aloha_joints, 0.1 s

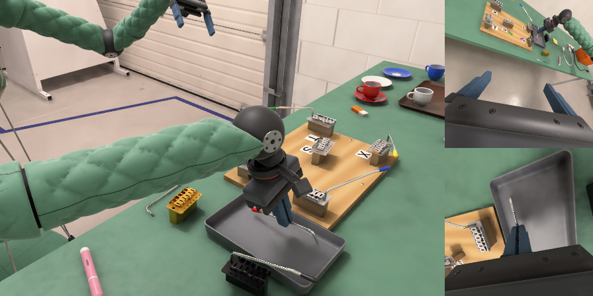R joints 58 68 -59 90 -106 73 74, 836 -607 35, 32 3 -95, -77 -57 -28, 4. L joints 52 33 -34 110 -92 79 3, 764 57 244, 13 -78 -61, -84 -41 35, 110. Torso joints 611. Camera 606 -1135 529, 17 84 -51, 98 -20 0
[0.905, 0.584, -0.594, 1.922, -1.607, 1.382, 0.055, 1.00, 1.011, 1.192, -1.025, 1.570, -1.853, 1.265, 1.294, 0.03, 0.611]

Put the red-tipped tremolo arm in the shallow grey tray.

[0.904, 0.584, -0.593, 1.923, -1.607, 1.382, 0.055, 1.00, 0.993, 1.186, -1.030, 1.564, -1.862, 1.243, 1.295, 0.00, 0.611]
